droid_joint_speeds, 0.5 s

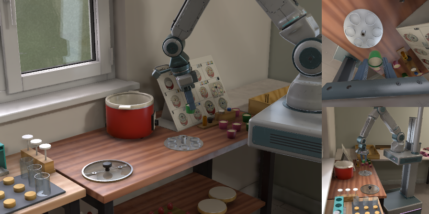R joints -6 37 4 115 -16 44 -18, 467 29 814, -21 -19 -96, 65 -76 1, 34. Torso joints 483. Base. Camera -368 1485 1343, 53 -79 -31, -83 -55 -1

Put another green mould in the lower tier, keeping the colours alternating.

[-0.02, 0.20, -0.04, -0.69, 0.33, 0.52, 0.39, 0.71, 0.000, 0.000, 0.000, 0.000]
